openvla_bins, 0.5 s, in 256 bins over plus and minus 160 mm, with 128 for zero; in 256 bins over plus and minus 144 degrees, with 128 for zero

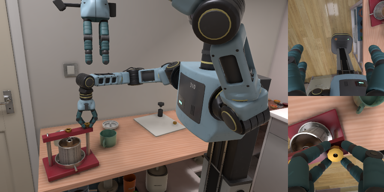R -284 138 1039, -5 94 32, 97 -4 25, 18, tips 18 -17 132, 19 17 131, -19 17 132, -19 -16 131. L -121 -105 526, -5 95 32, -24 -32 91, 112, tips 19 66 131, 19 -66 131, -19 -66 131, -19 66 131. Base. Camera 1490, 5 -95 -32

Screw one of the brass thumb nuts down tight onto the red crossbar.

129 128 128 128 135 130 14 128 133 128 128 124 127 128 123 127 128 133 127 128 128 128 128 128 128 255 128 128 128 128 128 128 128 128 128 128 128 128 128 128 128
